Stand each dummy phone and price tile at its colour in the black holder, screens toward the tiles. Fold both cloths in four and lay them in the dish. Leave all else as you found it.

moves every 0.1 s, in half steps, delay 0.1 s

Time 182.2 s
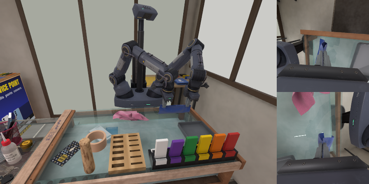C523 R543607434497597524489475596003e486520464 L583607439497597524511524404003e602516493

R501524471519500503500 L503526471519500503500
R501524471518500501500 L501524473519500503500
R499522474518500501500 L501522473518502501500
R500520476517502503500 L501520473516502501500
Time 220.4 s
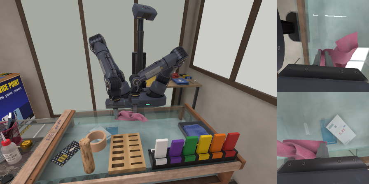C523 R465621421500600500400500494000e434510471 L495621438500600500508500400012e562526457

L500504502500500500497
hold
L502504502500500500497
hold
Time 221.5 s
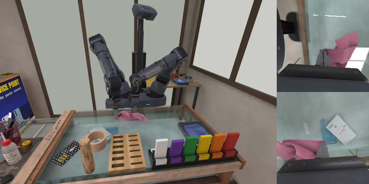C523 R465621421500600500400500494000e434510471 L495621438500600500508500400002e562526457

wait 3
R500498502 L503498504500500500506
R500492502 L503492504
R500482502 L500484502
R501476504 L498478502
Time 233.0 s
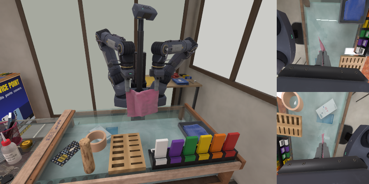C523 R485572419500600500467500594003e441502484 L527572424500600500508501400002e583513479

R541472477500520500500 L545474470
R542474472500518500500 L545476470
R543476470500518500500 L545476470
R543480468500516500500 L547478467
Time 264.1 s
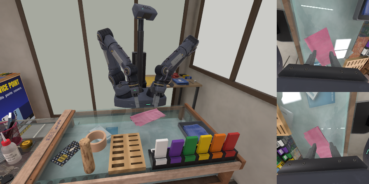C523 R500605432519596478494523597044e443501488 L528604434483596476507477403044e590509491

R516498507509528492500 L494498479509534506500
R515498505509530492500 L494500479509534506500
R515500503509530492500 L493502481509534505500
R516502501507530493500 L491502481509534505500
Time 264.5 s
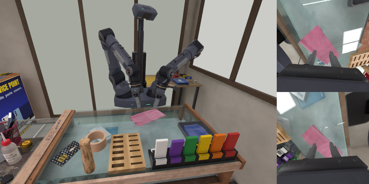C523 R504605433520596480519516597044e446501487 L526605428474596490481484403044e597519481

R516504501505532493500 L491504481509534503500
R518508499505532493500e528498499 L491508483509532503500
R518510499505532491500 L489510486509532503500
R518510497505532491500 L489512486509534503500
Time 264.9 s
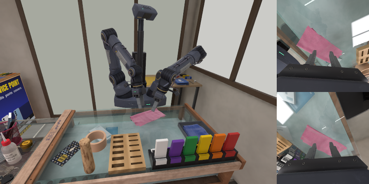C523 R507606432520596479539511591044e449501486 L525606425471596501461489409044e598525474

R514512498503532491500 L490512488506534501500
R514514498503534491500 L490514490506534501500
R514516500503534493500 L490516492508534501500
R512518500503534493500 L491516495508534499500
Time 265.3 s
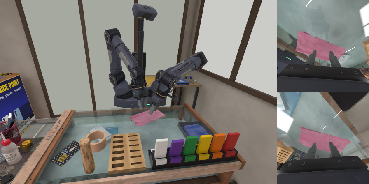C523 R510609431521595477561506579044e455501486 L523609422472595514439494421044e597534465

R510518500501534492500 L489518498506534499500
R509522503501532494500 L490522500506534497500
R509524503501532494500 L492526499506532497500
R507522503501528496500 L492524499504526497500
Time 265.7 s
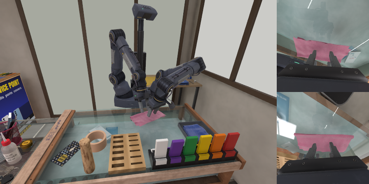C523 R513614431519594473578502562044e463501486 L521614421478594525421498438044e593541457

R503518504499520496500 L494518501502518498500
L496508503502510498500
L498502502500504500500
R500498500500500500500
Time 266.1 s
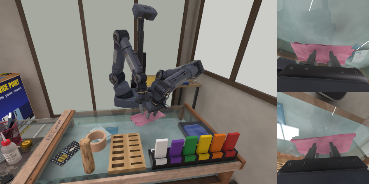C523 R513617431518594471585500552044e469502487 L520617421483594530415501448044e589545453

hold
R498500502
hold
R498502502 L500502502
R500506502 L500506502
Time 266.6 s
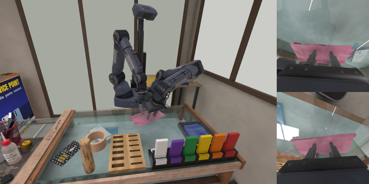C523 R513617431518594471585500552044e469502486 L520617421482594529415500448044e589545453

R500508502 L500508502
R498508502 L498506502
R498506502 L498506502
R498506502 L498506502
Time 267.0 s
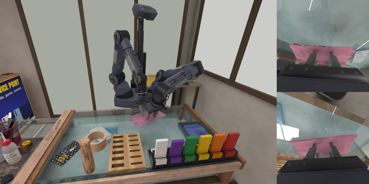C523 R513619431518594471585500552044e471502486 L520619421482594529415500448044e589545452

R500506502 L498506500
R500506502 L500506500
R498506502 L500506502e501510496
R498498502 L498498502e500502498
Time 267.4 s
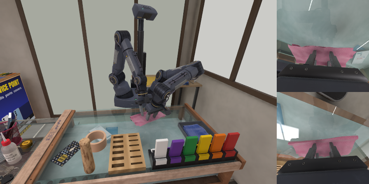C523 R514620431518594470585500552044e472503485 L520620421482594529415500448044e589546452

Le496498499
hold
L500500502
hold
hold
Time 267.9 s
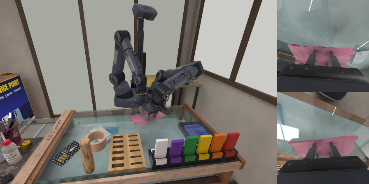C523 R514620431518594471585500552044e472503485 L520620421482594529415500448044e589546452

hold
R498502502
L498502502
R498502502 L498504502
hold
R498504502 L500504502
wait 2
R498504502500500500497 L500504502500500500497
hold
R498502502
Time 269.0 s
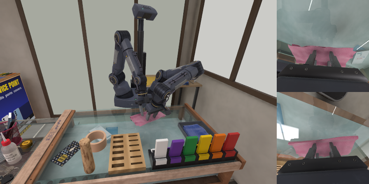C523 R514620431518594470585500552044e472503485 L520620421482594529415500448044e589546452

R498502502500500502497 L498504502500500500496
L498504502500500498508
R500504502500500500497 L500504502500500498497
L500504502500500500500
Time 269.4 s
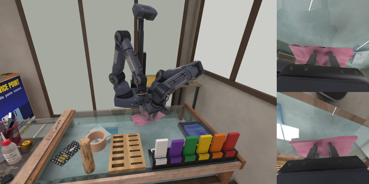C523 R514620431518594470585500552036e472503485 L520620421483594529415500448040e589546452

R498504502502500500497
L500504502500500500496
R498502500500500500497 L498506502500500500508
hold
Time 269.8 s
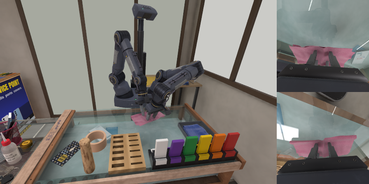C523 R514620431518594471585500552030e471503484 L520620421482594529415500448040e589546452

R498504502500500500497 L500504502
L500504502500500500497
R498504502500500502497
hold
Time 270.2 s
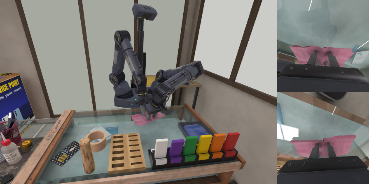C523 R514620431518594471585500552024e471503484 L520620421482594529415500448038e589546452

R498504502500500500497
L498504502500500498497
R496502503500500500497
L500504502500500500497
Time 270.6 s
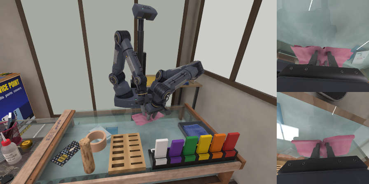C523 R514620431518594470585500552019e472503485 L520620421483594529415500448032e589546452

R498504502500500502497
R498504502 L500504502500500500497
R498504502500500500497
L498506502500500500497
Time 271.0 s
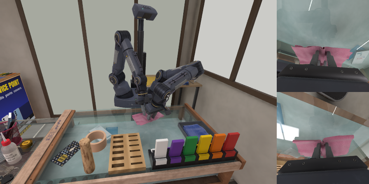C523 R514620431518594470585500552013e472503485 L520620421482594529415500448026e589546452

R498504502502500500497
L500504502500500500497
R496504503500500500497
L500504502500500498497
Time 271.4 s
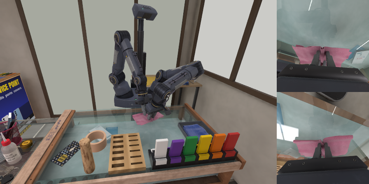C523 R514620431518594471585500552009e471503484 L520620421482594529414500448021e589546452

hold
L500504502500500500497
hold
L498506502500500500497
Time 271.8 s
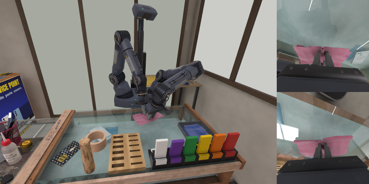C523 R514620431519594470585500552009e471503485 L520620421482594529414500448015e589546452

hold
L498504502500500500497
hold
L500504502500500500497
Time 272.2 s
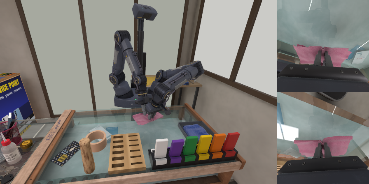C523 R514620431519594470585500552009e471503485 L520620421482594529414500448011e589546452

hold
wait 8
R498504502500502502497 L498506502500500498497
hold
L500504502500500500505
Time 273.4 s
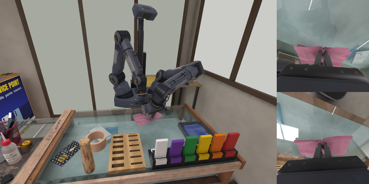C523 R514620431518594470585500552009e472503485 L520620421482594529414500448009e589546452

hold
hold
hold
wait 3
R498492502 L498494502
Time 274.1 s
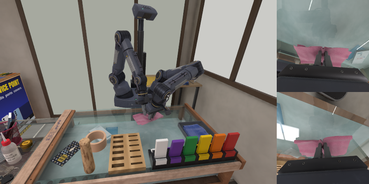C523 R514620431518594470586500552007e472503485 L520620421482594529414500448009e589546452

R498478502 L498480502
R498460502 L498460500
R498446502 L498446502
R498442502500498500497 L498442502
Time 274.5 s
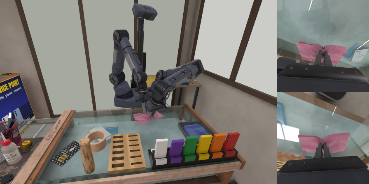C523 R514614431518594470586500552005e469501487 L520614421482594529415500448009e589544453

R500442502 L500442502500498500500
R500442502500496500500 L502442500500496500500
R502442500500494502500 L504440499498494500500
R502446498498494502500 L506446499498494502500
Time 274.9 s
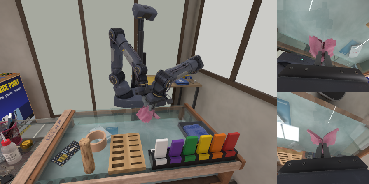C523 R514602431518594471584500554003e461499492 L520602421481594529416500446009e589538456

R506452497498492502500 L510454498498492502500
R515456491497488505505 L519458495497488505500
R522460488495486507500 L527460491495486507500
R533466482494484509500 L538464485494484509500
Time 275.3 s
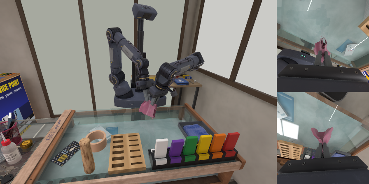C523 R516592429518594470580504560003e457498495 L523592420477594525420496440009e590534460

R539470479492482510500 L546470484492482510500e539492534
R543474478490480510500 L547476481492480510500e541494535
R541480479490480510500 L546482484489480508500e537494536
R537488479491482508500 L544488484491482508500e531494535
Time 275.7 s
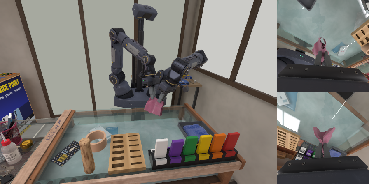C523 R524586424515593467571513569004e462499493 L533587416467593516429487431009e598531468

R533492480491482508500 L540492487491482508500e528494534
R533494480491482506500 L538494485491482508500
R531496482491482506500 L536494487491482506500
R531496482491482506500 L536496487491482506500
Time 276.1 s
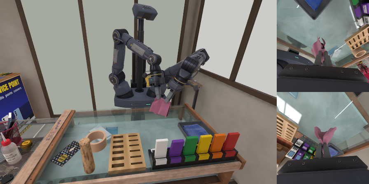C523 R532585419515592463560521577004e468500490 L541585412461592506440479423008e604530475

R531496482491482506500 L536496487491482506500
R531496480491482506500 L536496487491482506500
R531496480491482504500 L536496487491482504500
R531496480491482504500 L536496487491482504500
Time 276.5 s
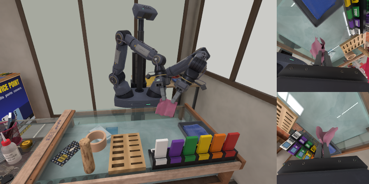C523 R539584415515590460549529583004e473502487 L549584409457590494451471418008e609528482

R531496480491482504500 L536496487491482504500
R531496482491482504500 L534498488491482504500
R531496480489480504500 L534498488491480504500
R531498480489480504500 L534498488491482504500
